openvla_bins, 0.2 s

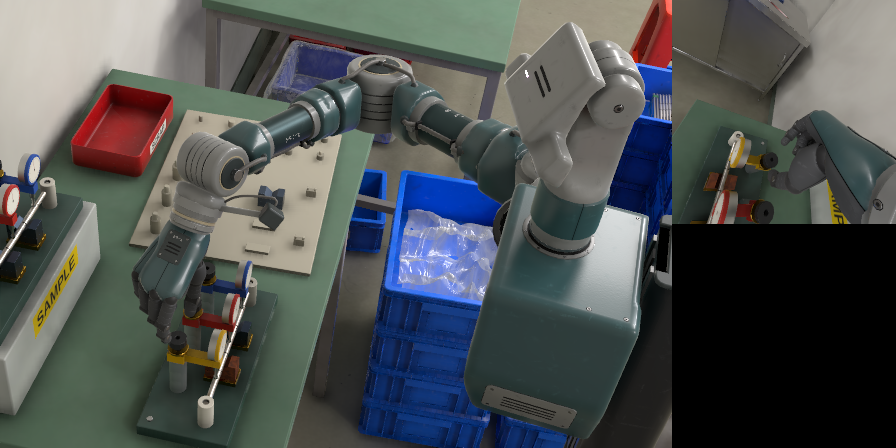R -212 131 1360, -10 74 66, -46 56 -69, 26, tips 15 18 125, 15 74 126, 6 44 74, -10 40 67, -21 39 59. Base. Camera 1183, 10 -74 -67

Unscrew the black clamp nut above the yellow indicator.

128 133 133 128 128 128 43 129 132 127 129 118 126 128 128 127 128 129 127 128 128 127 128 128 128
